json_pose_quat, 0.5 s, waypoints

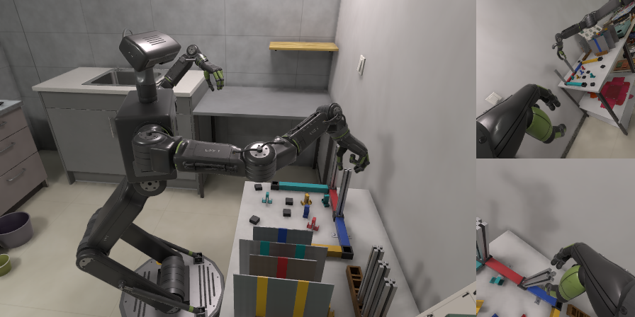R 689 -191 237, -3 0 -100, 97 -24 -3, 38, tips 15 20 125, 23 73 126, 6 73 125, -10 41 59, -22 40 54. L 285 477 336, 22 -27 -94, -60 72 -35, 36, tips 15 -21 124, 24 -73 125, 6 -73 126, -10 -41 66, -22 -39 60. Base. Camera 182 -1022 793, 12 86 -50, 99 -14 0
{"right": {"position": [0.689, -0.191, 0.237], "rotation": [0.008, -0.786, -0.618, 0.011], "gripper": 0.038, "thumb": [0.015, 0.020, 0.125], "index": [0.023, 0.073, 0.126], "middle": [0.006, 0.073, 0.125], "ring": [-0.010, 0.041, 0.059], "little": [-0.022, 0.040, 0.054]}, "left": {"position": [0.285, 0.477, 0.336], "rotation": [0.059, -0.337, 0.925, -0.166], "gripper": 0.036, "thumb": [0.015, -0.021, 0.124], "index": [0.024, -0.073, 0.125], "middle": [0.006, -0.073, 0.126], "ring": [-0.010, -0.041, 0.066], "little": [-0.022, -0.039, 0.060]}, "base": [0.000, 0.000, 0.000]}

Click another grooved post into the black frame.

{"right": {"position": [0.672, -0.258, 0.265], "rotation": [0.007, -0.789, -0.614, 0.007], "gripper": 0.039, "index": [0.024, 0.074, 0.126], "middle": [0.006, 0.074, 0.125], "ring": [-0.010, 0.040, 0.065], "little": [-0.021, 0.039, 0.058]}, "left": {"index": [0.023, -0.073, 0.125], "little": [-0.021, -0.039, 0.060]}}
